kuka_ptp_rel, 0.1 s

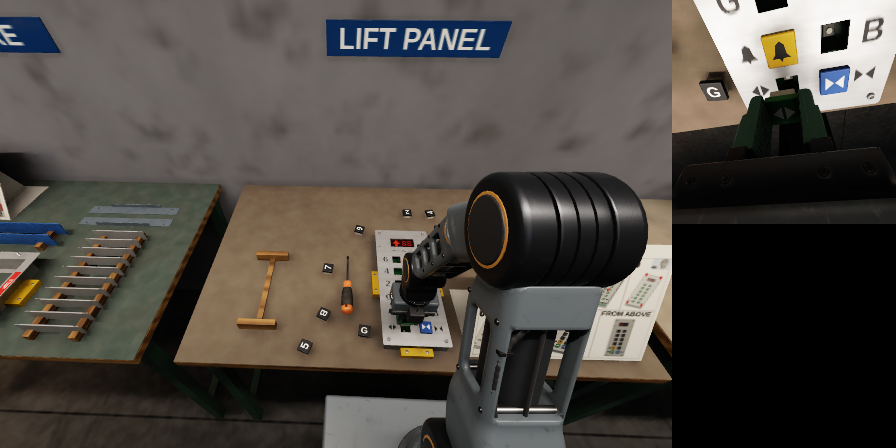R joints -2 19 137 0 23 3, 365 12 94, 0 0 -100, 0 -100 0, 29. Torso joints 579. Base. Camera 21 170 758, 70 3 -72, 4 -100 0

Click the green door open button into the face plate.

PTP_REL {A1 0.20, A2 0.90, A3 0.36, A4 0.00, A5 -1.24, A6 -0.19}
GRIP(1.3)
